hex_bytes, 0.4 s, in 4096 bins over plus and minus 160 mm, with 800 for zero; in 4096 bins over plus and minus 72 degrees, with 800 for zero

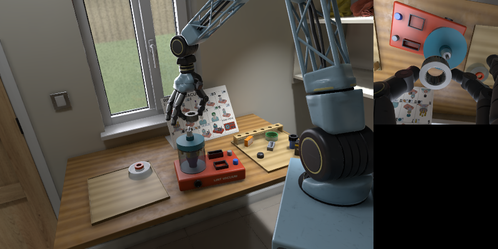R -21 388 1008, 0 100 0, -91 0 -42, 51, tips 0 -39 176, 30 95 177, 0 35 178, -30 95 176. Base. Camera 699, -4 40 92, 99 10 0

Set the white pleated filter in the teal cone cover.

7FE81B85A8007F7801C3F800800800800800800800800800800800800800800800
